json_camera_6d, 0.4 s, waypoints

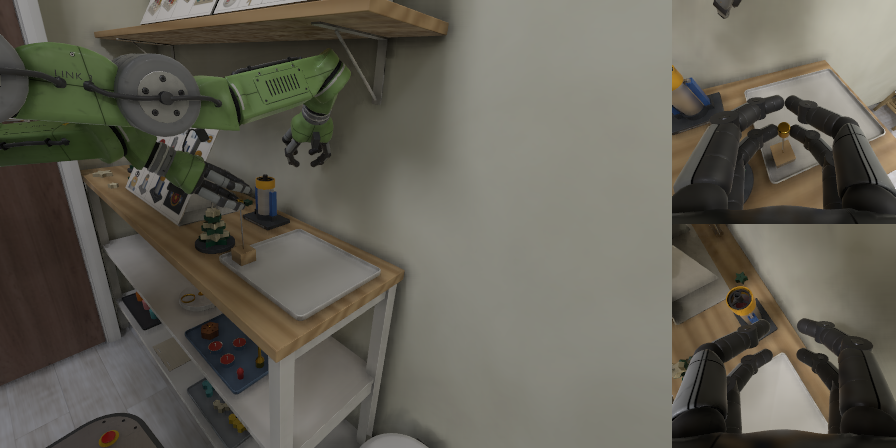R -80 -171 835, -24 42 88, 96 -5 29, 27, tips 18 -21 146, 18 22 147, -18 22 147, -18 -21 147. L -204 -62 708, 75 36 55, 41 39 -83, 0, tips 18 8 145, 18 -8 145, -18 -13 147, -18 14 147. Base. Camera 403, 7 -91 -40
{"right": {"position": [-0.080, -0.171, 0.835], "rotation": [-0.163, -0.907, 0.388, 0.957, -0.050, 0.286], "gripper": 0.027, "thumb": [0.018, -0.021, 0.146], "index": [0.018, 0.022, 0.147], "middle": [-0.018, 0.022, 0.147], "ring": [-0.018, -0.021, 0.147]}, "left": {"position": [-0.204, -0.062, 0.708], "rotation": [0.511, -0.847, -0.143, 0.411, 0.387, -0.826], "gripper": 0.000, "thumb": [0.018, 0.008, 0.145], "index": [0.018, -0.008, 0.145], "middle": [-0.018, -0.013, 0.147], "ring": [-0.018, 0.014, 0.147]}, "base": [0.000, 0.000, 0.000]}

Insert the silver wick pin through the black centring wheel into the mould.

{"right": {"position": [-0.080, -0.171, 0.835], "rotation": [-0.163, -0.906, 0.389, 0.957, -0.050, 0.285], "gripper": 0.027, "thumb": [0.018, -0.021, 0.146], "index": [0.018, 0.021, 0.147], "middle": [-0.018, 0.022, 0.147], "ring": [-0.018, -0.022, 0.147]}, "left": {"position": [-0.200, -0.110, 0.706], "rotation": [0.518, -0.844, -0.141, 0.418, 0.393, -0.819], "gripper": 0.002, "thumb": [0.018, 0.010, 0.147], "index": [0.018, -0.009, 0.147], "middle": [-0.018, -0.005, 0.146], "ring": [-0.018, 0.005, 0.146]}, "base": [0.000, 0.000, 0.000]}
